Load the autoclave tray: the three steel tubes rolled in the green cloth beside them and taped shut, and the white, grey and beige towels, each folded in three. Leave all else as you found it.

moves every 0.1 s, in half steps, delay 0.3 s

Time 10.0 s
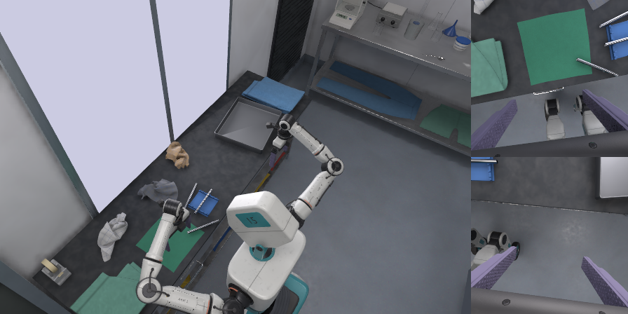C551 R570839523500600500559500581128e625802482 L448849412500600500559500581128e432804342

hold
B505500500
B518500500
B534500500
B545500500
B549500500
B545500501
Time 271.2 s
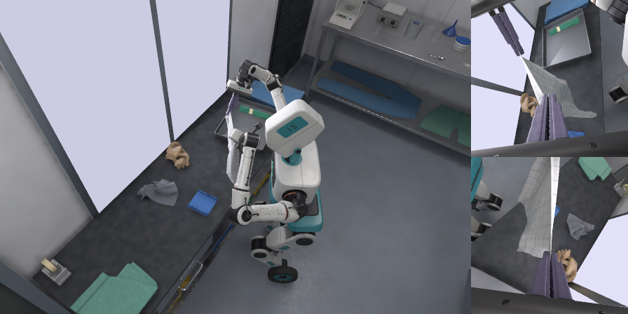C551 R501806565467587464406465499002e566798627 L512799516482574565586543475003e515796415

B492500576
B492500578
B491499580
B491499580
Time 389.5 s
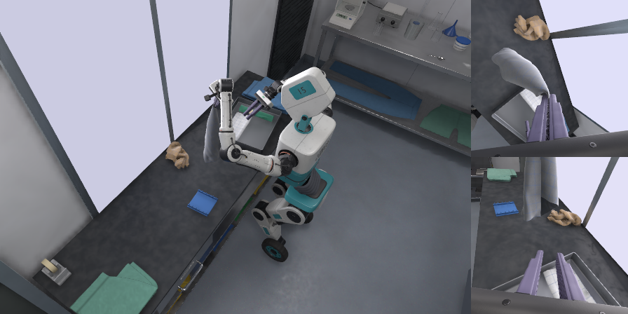C551 R530854614430557458448499586026e645822675 L486792572485586549437454562002e504789489

L506500501515500470500e492520485
L506500503516500468500
L506500503516502468500
L508498501518502469500
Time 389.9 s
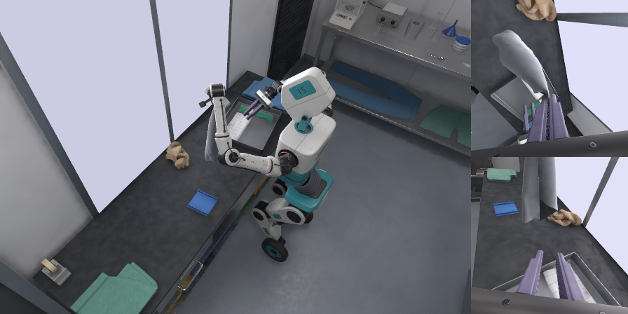C551 R530854614430557458448499586026e645822675 L487792573502581558429460558002e502794486

L508498501517500470500
L506498501515500470500
L506498501515500470500
L506498501515500470500
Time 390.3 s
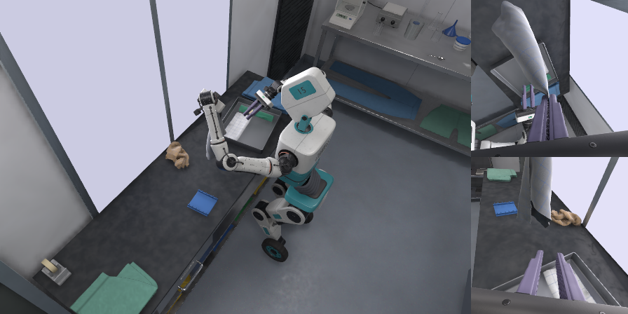C551 R530854614430557458448499586026e645822675 L489792573520571568421471554002e500800483

L504498501515500472500
L504496501515502474500
L504496501512502476500
L504498501512500478500
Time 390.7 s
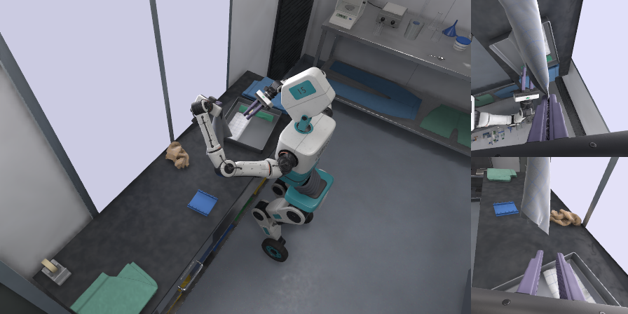C551 R530854614430557458448499586026e645822675 L490792573534556575416483551002e499807479

L504498501510500479500
L502498498509500481500
L500498500506500487500
L500498500506500491500e501504492
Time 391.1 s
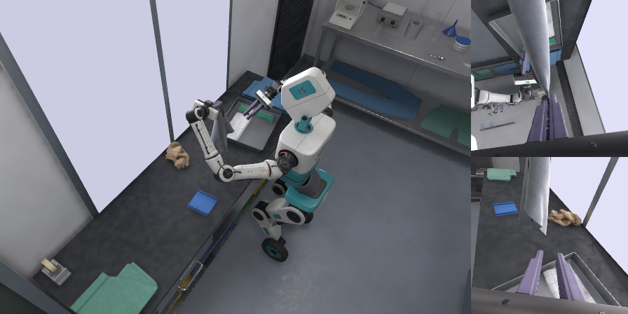C551 R530854614430557458448499586026e645822675 L491791574544541580414493550002e498813476

L500498500503500494500
hold
hold
hold
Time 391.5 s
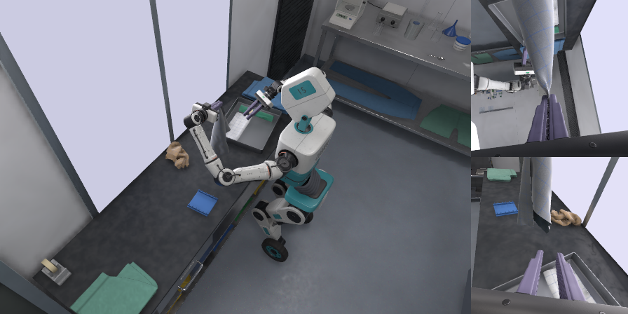C551 R530854614430557458448499586026e645822675 L491791574548531582413500550002e498816474

hold
hold
hold
hold
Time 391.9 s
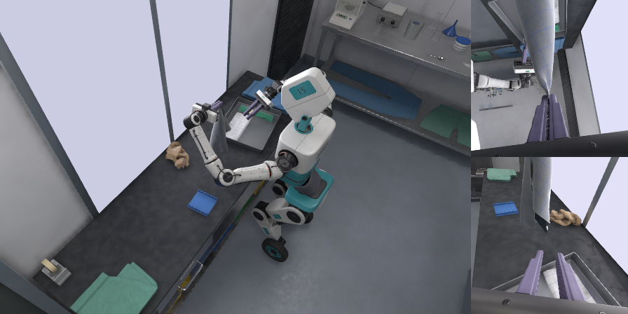C551 R530854614430557458448499586026e645822675 L491791574548531582413500550002e498816473

hold
hold
hold
hold
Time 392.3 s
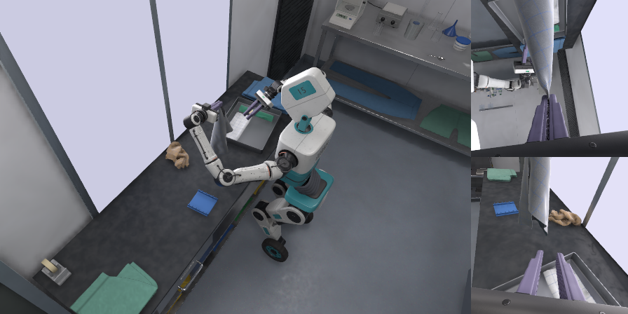C551 R530854614430557458448499586026e645822675 L491791574548531582413500550002e498816473

hold
hold
hold
hold
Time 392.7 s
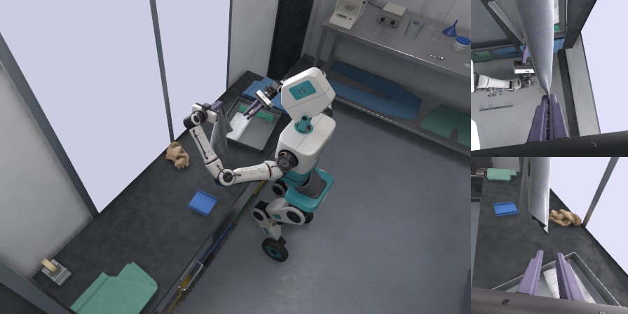C551 R530854614430557458448499586026e645822675 L491791574548531582413500550002e498816474

hold
hold
hold
hold
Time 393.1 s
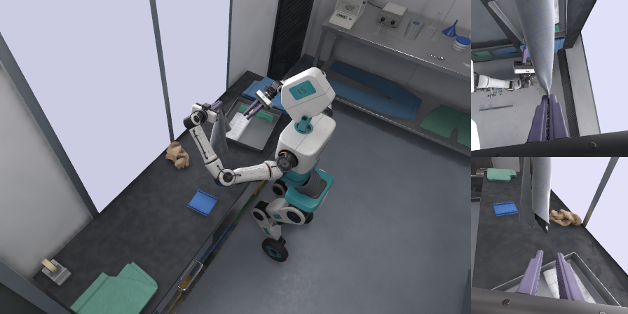C551 R530854614430557458448499586026e645822675 L491791574548531582413500550002e498816474

hold
hold
hold
hold
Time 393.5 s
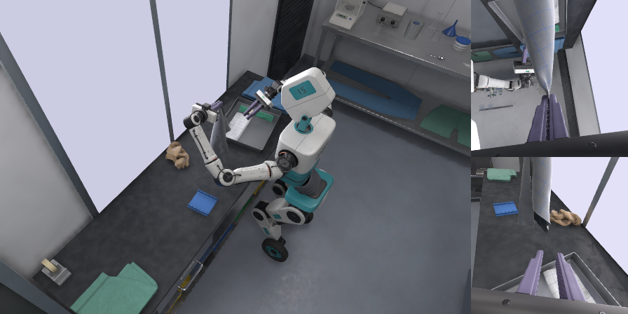C551 R530854614430557458448499586026e645822675 L491791574548531582413500550002e498816474

hold
hold
hold
hold
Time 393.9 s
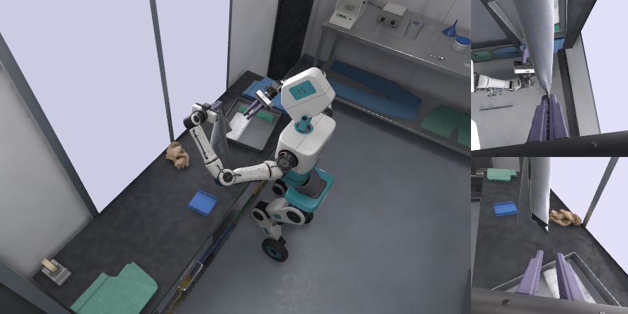C551 R530854614430557458448499586026e645822675 L491791574548531582413500550002e498816474

hold
hold
hold
hold
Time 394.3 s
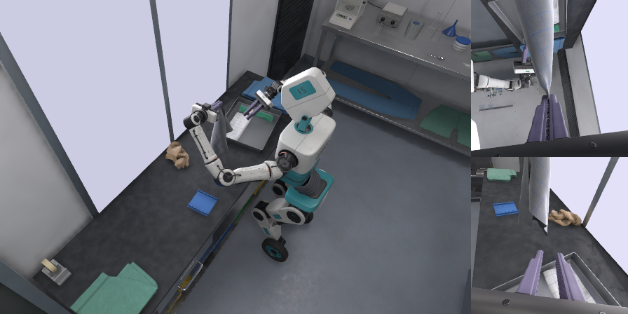C551 R530854614430557458448499586026e645822675 L491791574548531582413500550002e498816474

hold
hold
hold
hold
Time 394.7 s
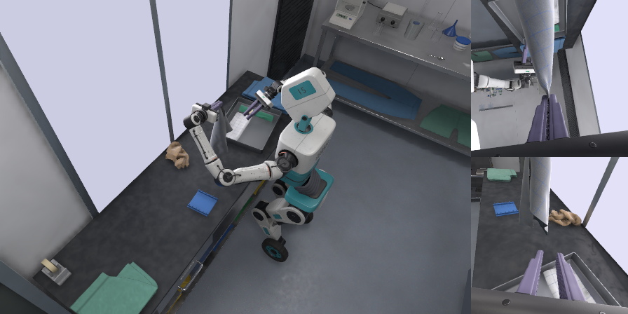C551 R530854614430557458448499586026e645822675 L491791574548531582413500550002e498816474

hold
hold
hold
hold
